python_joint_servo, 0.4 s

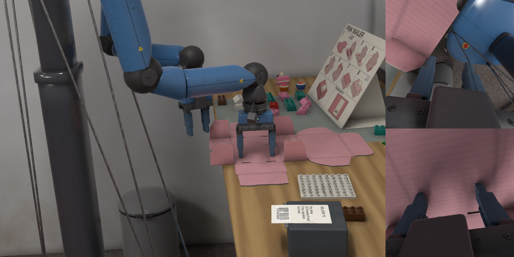R joints -22 3 84 0 -87 -66, 423 -75 15, 0 0 -100, 100 -4 0, 78. L joints -39 -20 111 0 -89 -28, 262 68 44, 2 -2 -100, -92 -39 -1, 44. Torso joints 788. Base. Camera 244 -1560 611, 0 95 -33, 100 -2 -6
right.servo_j([-0.388, 0.056, 1.461, 0.000, -1.518, -1.144])
right.gripper.move(0.078)
left.servo_j([-0.675, -0.350, 1.939, 0.003, -1.557, -0.492])
left.gripper.move(0.044)
torso.move(0.788)
base.move(0.000, 0.000, 0.000)

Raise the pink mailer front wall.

right.servo_j([-0.389, 0.057, 1.433, 0.003, -1.494, -1.143])
left.servo_j([-0.656, -0.408, 1.962, -0.031, -1.508, -0.888])
